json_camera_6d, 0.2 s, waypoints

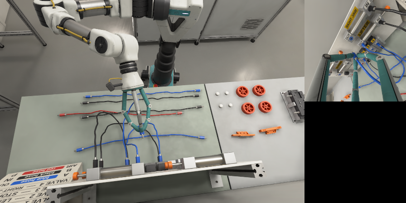R -40 99 594, 19 97 15, -17 -12 98, 8, tips 0 -12 196, 8 6 198, -7 6 198. Base. Camera 904, 6 -37 -93
{"arm": {"position": [-0.040, 0.099, 0.594], "rotation": [-0.967, 0.210, -0.147, -0.174, -0.116, 0.978], "gripper": 0.008, "thumb": [0.000, -0.012, 0.196], "index": [0.008, 0.006, 0.198], "middle": [-0.007, 0.006, 0.198]}, "base": [0.000, 0.000, 0.000]}

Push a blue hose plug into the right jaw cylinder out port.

{"arm": {"position": [-0.057, 0.148, 0.580], "rotation": [-0.988, 0.106, -0.108, -0.117, -0.082, 0.990], "gripper": 0.056, "thumb": [0.000, 0.014, 0.186], "index": [-0.041, -0.016, 0.166], "middle": [0.042, -0.018, 0.165]}, "base": [0.000, 0.000, 0.000]}
